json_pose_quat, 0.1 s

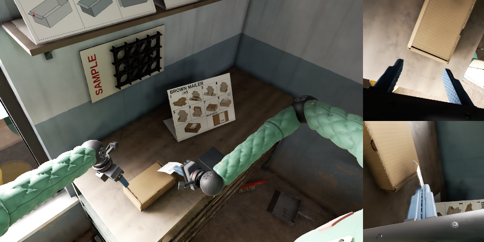R 658 -42 157, 86 13 -50, 50 7 86, 0. L 739 189 162, -12 -30 -95, -92 -32 22, 70. Base. Camera 199 342 1026, 55 -46 -69, -59 -81 7
{"right": {"position": [0.658, -0.042, 0.157], "rotation": [0.326, 0.566, 0.656, 0.377], "gripper": 0.000}, "left": {"position": [0.739, 0.189, 0.162], "rotation": [0.160, 0.810, -0.563, 0.037], "gripper": 0.070}, "base": [0.000, 0.000, 0.000]}

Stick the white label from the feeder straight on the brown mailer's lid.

{"right": {"position": [0.673, 0.014, 0.155], "rotation": [0.333, 0.559, 0.655, 0.385]}, "left": {"position": [0.740, 0.189, 0.162]}}
